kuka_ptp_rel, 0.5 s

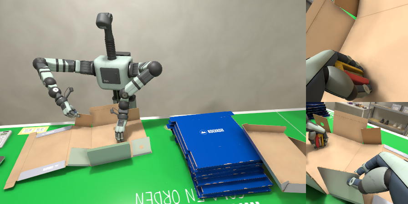R joints 121 57 52 118 21 -10 -34, 461 -104 113, -25 56 -79, 92 40 -1, 0, tips 13 36 104, 14 44 105, 5 37 53, -8 35 47. L joints 119 33 44 116 44 27 -15, 513 171 15, 2 -1 -100, -100 -1 -2, 28, tips 13 -18 105, 18 -58 105, 4 -59 105, -11 -53 102. Torso joints 763. Base. Camera 1278 506 766, -84 -14 -53, -16 99 -1

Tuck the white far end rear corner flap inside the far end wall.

R: PTP_REL {A1 7.04, A2 -10.49, A3 2.43, A4 7.08, A5 8.71, A6 11.33, A7 9.07}
R: GRIP(0.5)
L: PTP_REL {A1 0.02, A2 0.04, A3 -0.01, A4 0.07, A5 0.00, A6 0.04, A7 0.01}
L: GRIP(12.0)
